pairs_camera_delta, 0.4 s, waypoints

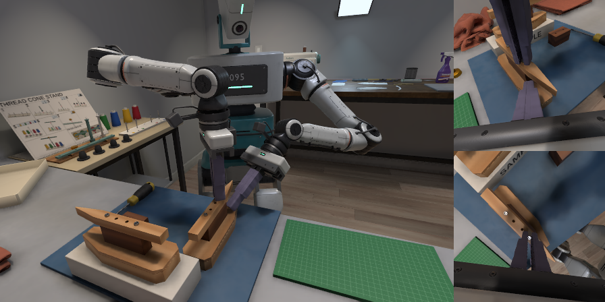R -19 101 583, 5 93 37, -28 -34 90, 8. L 15 138 626, -61 76 -22, -60 -27 75, 0. Camera 422, -6 -92 -38

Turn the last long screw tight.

R: position x=+0 y=+1 z=-1 rotation rx=+1.6 ry=+23.0 rz=+9.5 grip=+15 | L: position x=+3 y=+13 z=+6 rotation rx=+1.6 ry=+0.3 rz=-1.5
